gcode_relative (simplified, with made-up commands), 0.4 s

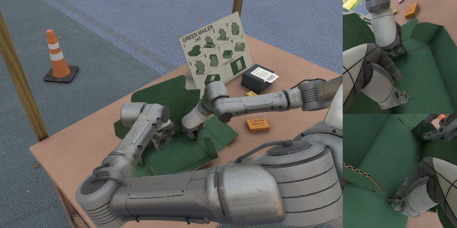R 589 -104 36, 13 -30 -95, 40 89 -23, 0, tips 17 40 134, 18 53 135, 7 49 68, -11 47 60. L 599 53 96, 0 2 -100, -8 100 2, 13, tips 15 -30 134, 16 -70 135, 6 -47 80, -11 -43 71. Base. Camera 24 559 938, 54 -51 -67, -69 -73 0

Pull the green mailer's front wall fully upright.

T2 G91 G1 X-1.4 Y0.6 Z7.9 A0.0 B0.0 C0.0 S13.5
